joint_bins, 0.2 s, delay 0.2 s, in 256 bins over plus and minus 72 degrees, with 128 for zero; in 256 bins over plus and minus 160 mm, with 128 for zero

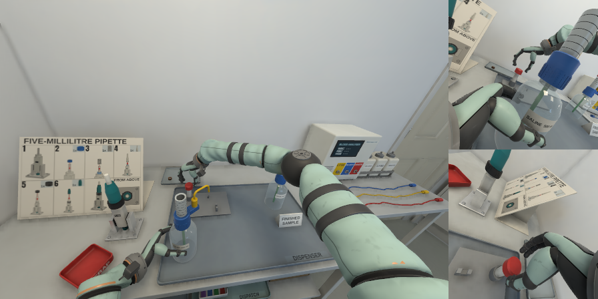R joints 98 49 -91 65 123 -48 -1, 679 -137 110, 0 0 -100, 72 69 0, 47, tips 12 9 105, 18 69 105, 4 69 106. L joints 41 34 -51 108 33 -23 105, 474 -69 68, -10 -96 -26, -99 11 0, 75, tips 13 3 105, 17 -86 105, 3 -83 106. Torso joints 194. Base. Head -25 18. Camera 181 -39 541, 79 -40 -47, -41 -91 8

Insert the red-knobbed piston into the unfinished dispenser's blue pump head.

129 127 126 128 129 130 127 110 128 129 128 128 126 128 128 125 128 128 128 128 128 128 128 128 189 128 128 128 128 128 128 128 128 128 128 128 128 128 128 128
